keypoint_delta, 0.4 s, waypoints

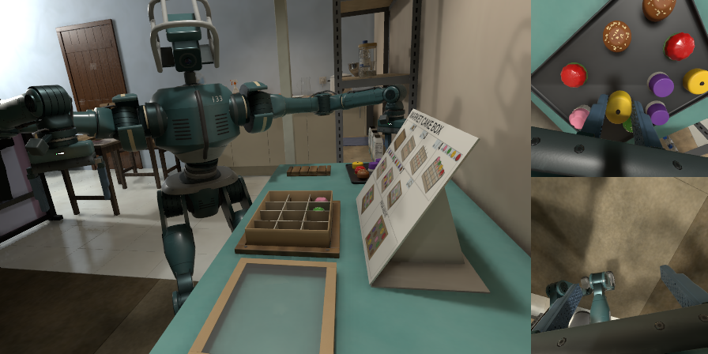R -432 210 642, 0 100 0, -93 0 -36, 110. L 446 293 1133, 1 100 0, -53 0 85, 33. Base. Camera 373, -3 29 96, 100 9 0

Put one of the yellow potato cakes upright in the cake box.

R500500500 L454428358504500497497500503 B500500500
